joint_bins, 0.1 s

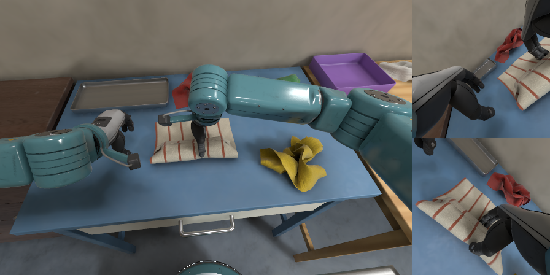R joints 79 18 -79 103 53 -94 80, 471 -22 815, -34 1 -94, 94 0 -34, 47, tips 15 19 124, 21 80 125, 4 81 125. L joints 83 51 -91 138 21 -87 90, 476 163 862, 22 -1 -98, -98 0 -22, 52, tips 15 -14 124, 21 -80 125, 4 -80 125. Torso joints 219. Base. Head -6 54. Camera 179 -7 1262, 58 -6 -81, -10 -99 0

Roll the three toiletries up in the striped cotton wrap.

129 126 131 118 138 127 121 86 128 128 128 128 128 128 128 128 128 126 126 127 129 122 126 130 136 128 128 128 128 128 128 128 128 128 128 128 128 128 128 128
